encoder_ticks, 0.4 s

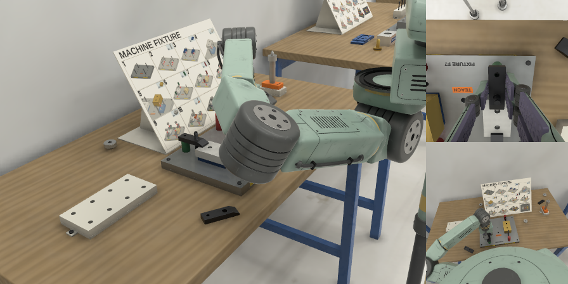R joints -65 104 67 135 64 96 123, 532 -32 80, 0 0 -100, 28 96 0, 26. Torso joints 607. Base. Camera 241 872 581, 33 -83 -45, -94 -35 -6
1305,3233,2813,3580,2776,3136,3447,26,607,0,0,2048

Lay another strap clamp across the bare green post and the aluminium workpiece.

1306,3227,2826,3586,2788,3129,3445,19,607,0,0,2048
